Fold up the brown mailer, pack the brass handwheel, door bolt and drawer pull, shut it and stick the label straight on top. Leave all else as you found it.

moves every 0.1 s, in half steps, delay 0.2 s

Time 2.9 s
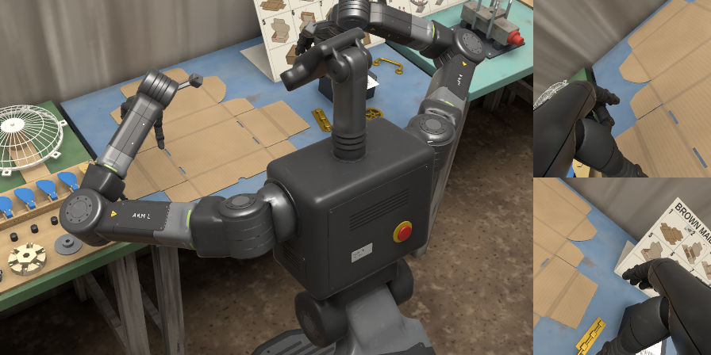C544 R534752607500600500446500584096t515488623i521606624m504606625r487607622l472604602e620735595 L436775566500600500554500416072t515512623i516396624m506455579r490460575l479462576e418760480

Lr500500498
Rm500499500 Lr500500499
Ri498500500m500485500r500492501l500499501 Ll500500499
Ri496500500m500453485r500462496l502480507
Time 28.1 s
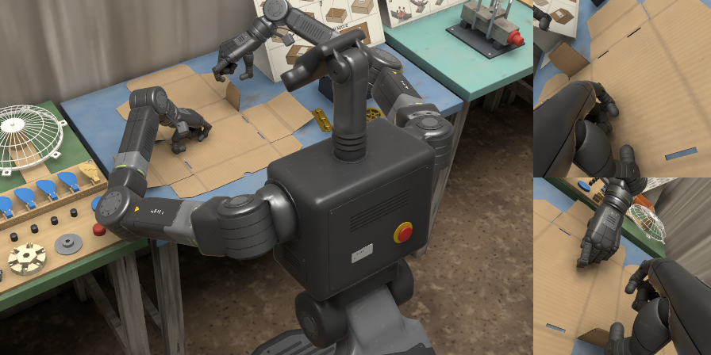C544 R484779622483598491411481458026t517518606i516575608m506543574r490540566l479539560e575752599 L458806586500600501427501432026t516481606i516425607m506456574r490460566l479461560e431774497

R522500438497536497500e566496500
R520502438498534499500e556492499
R516502438498534499500 Li499496503
R514506438497534497500
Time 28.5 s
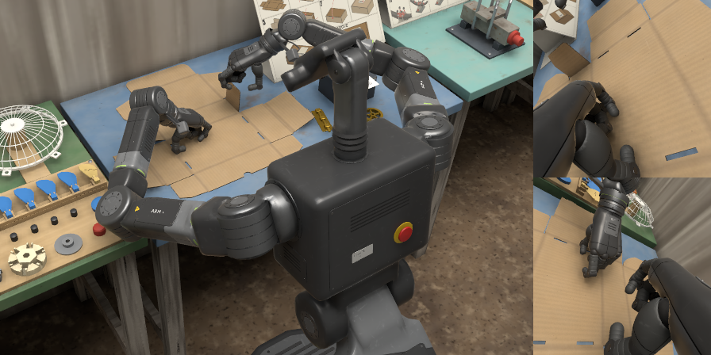C544 R489778610483599496403483483026t517518606i516575608m506543574r490540566l479539560e593752600 L458806586500600501427501432026t516482606i516425607m506456574r490460566l479461560e431774497

R512508439499536496500
R510512439499536496500
R508512440499536496500 Lt499500502
R506516438496536495500
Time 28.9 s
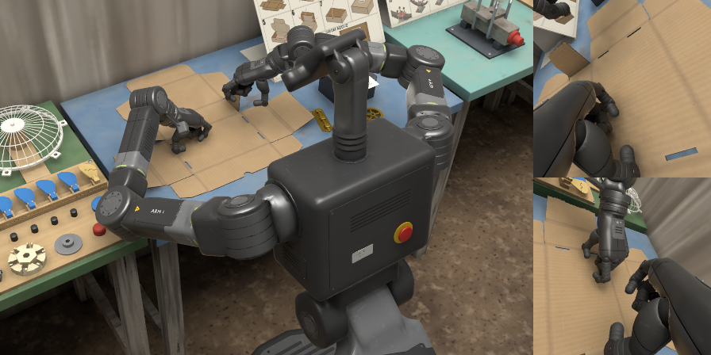C544 R492780595484599500402485511026t517518606i516575608m506543574r490540566l479539560e600750600 L458806586500600501427501432026t516482606i516425607m506456574r490460566l479461560e431774497

R502516437497536497500
R498518438499536496500 Li499495504
R496520439499536496500
R494522441499536496500
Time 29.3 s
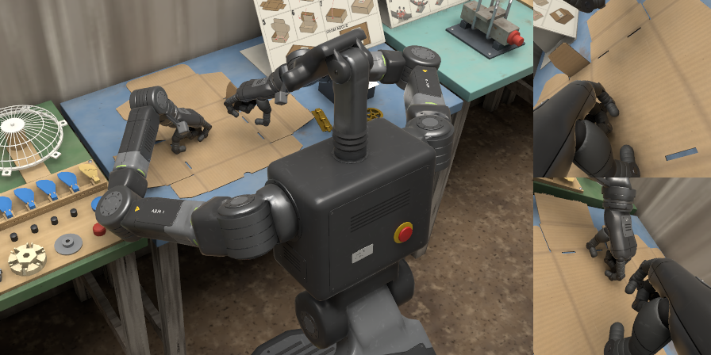C544 R493783582487599502408487537026t517518606i516575608m506543574r490540566l479539560e594751600 L458806586500600501427501432026t516482606i516425607m506456574r490460566l479461560e431774497

R490522442499536496500e419510493
R487524444499536496500e409510487
R483528445499536496500
R479534448499534496500
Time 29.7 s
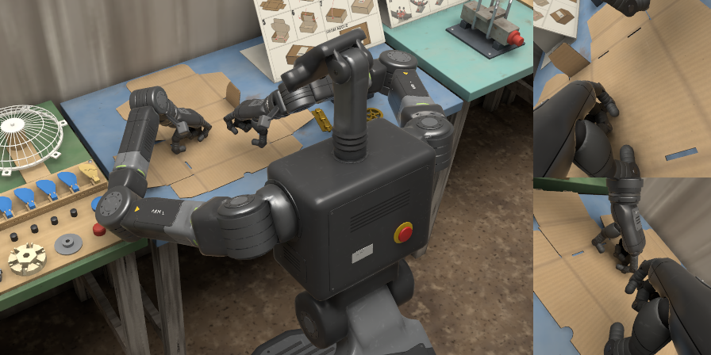C544 R492787571490599504418489557026t517518606i516575608m506543574r490540566l479539560e582754600 L458806586500600502427501432026t516482606i516425607m506456574r490460566l479461560e431774497

R477540454499534496500
R477546463498536494500e416514467
R481542476499530496500e437496474 Li499494503
R489522491e467492486
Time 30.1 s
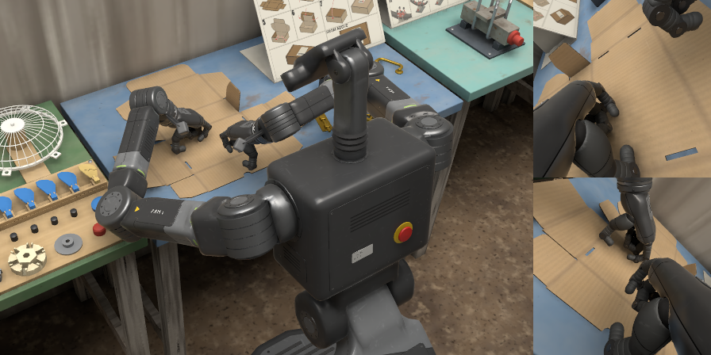C544 R488794560493600506435491576026t517518606i516575608m506543574r490540566l479539560e563759594 L458806586501600502427502432026t516482606i516425608m506456574r490460566l479461560e431774497

hold
R502500501500500500500
hold
Lt499501502
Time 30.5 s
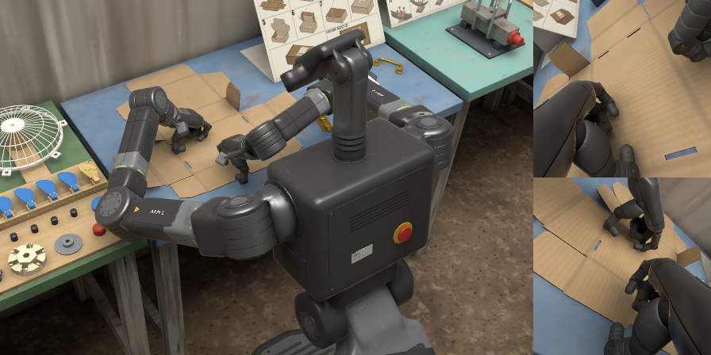C544 R485800557496600506446493584026t517518606i516575608m506543574r490540566l479539560e554758591 L458806586501600502427502432026t516481606i516425607m506456574r490460566l479461560e431774497

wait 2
R499500504
R500502506
hold
R501500502
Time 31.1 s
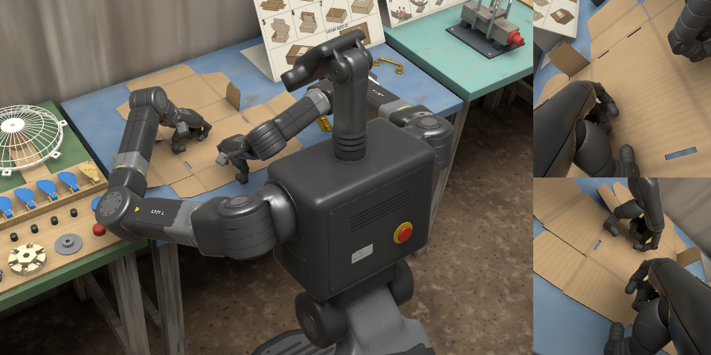C544 R485800557496600506446493584026t517518606i516575608m506543574r490540566l479539560e555758591 L458806586501600502427502432026t516481606i516425607m506456574r490460566l479461560e431774497

hold
R501500502 Lt500502503
R499516504
R496532507
R496532509
R496522509
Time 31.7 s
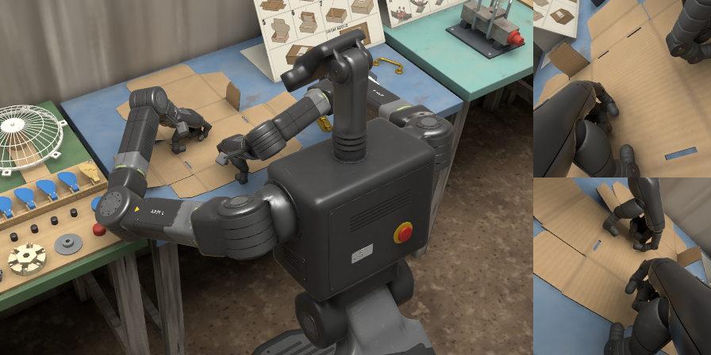C544 R485802558496600506446493584026t517518606i516575608m506543574r490540566l479539560e555760591 L458806586500600502427501432026t516481606i516425607m506456574r490460566l479461560e431774497

R494512510
R495504512
R494502514 Li499495504
R494502514
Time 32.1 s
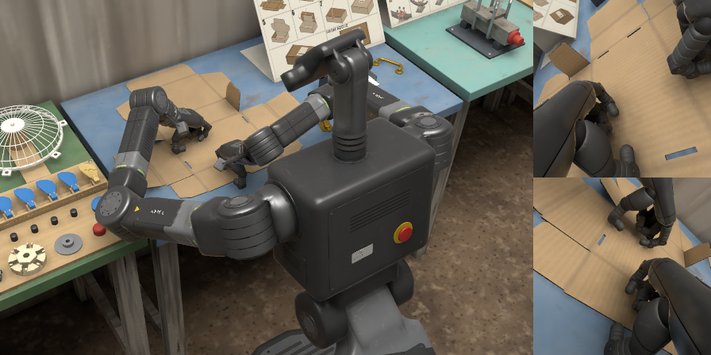C544 R484806559496600506446493584026t516518606i516575608m506543574r490540566l479539560e556761591 L458806586500600502427501432026t516481606i516425607m506456574r490460566l479461560e431774497

R495502512500500500500
Rt501502500 Lt500503502
R496498509505500505500t500503499
R496490509510502508500t500504499 Li499494503
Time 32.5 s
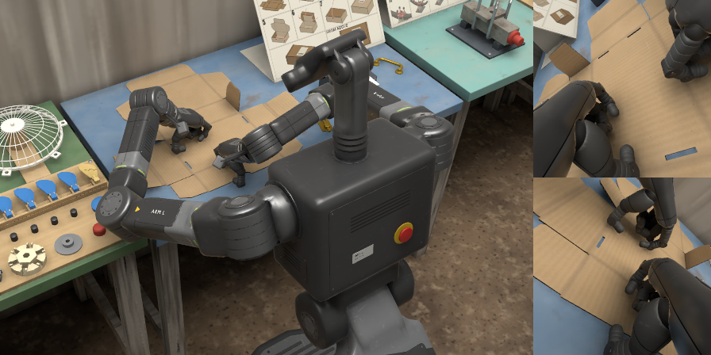C544 R483806560496600506445493583028t517516607i516575608m506543574r490540566l479539560e556761591 L458806586500600502427502432026t516481607i516425608m506456574r490460566l479461560e431774497

R498484507515502510500
R498478507518502512500t500505498e489484499
R498474507520500513500t499506498e487480499
R496472507521500515500t499506497e487482499
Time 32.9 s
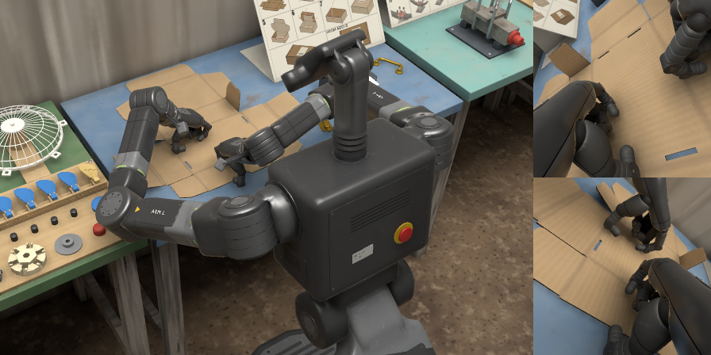C544 R483804561491599513446484583029t517516608i516575608m506543574r490540566l479539560e555760591 L458806586501600502427502432026t516481607i516425608m506456574r490460566l479461560e431774497

R494472510521502515500t499507497e487484497
R493470512520502513500t499507496
R494480510513500509500t500504498
Rt500498501
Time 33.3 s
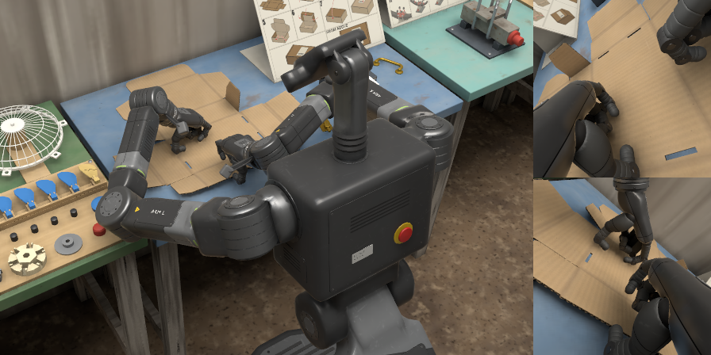C544 R483799561483595526448469580026t516518607i516575608m506543574r490540566l479539560e553757591 L458806587500600502427502432026t516481607i516425608m506456574r490460566l479461560e431775497

Rt500496502
hold
R502500499 Li499494503
R503508497492500494500
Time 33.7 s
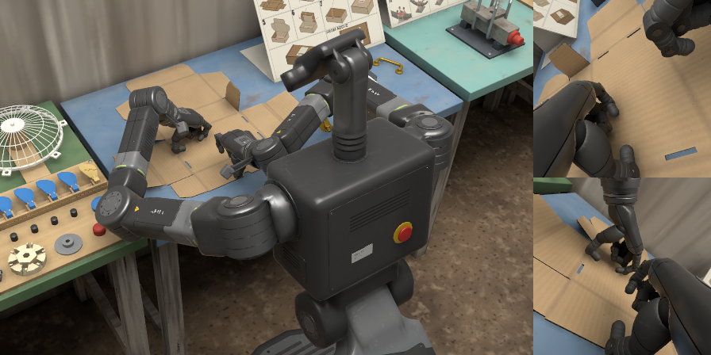C544 R482797563479593531449463578025t516519606i516575608m506543574r490540566l479539560e552756591 L458806587501600502427502432026t516481607i516425608m506456574r490460566l479461560e431774497

R507518494482500488500
R507522494477500485500
R508524492475500484500
R508524492475500484500
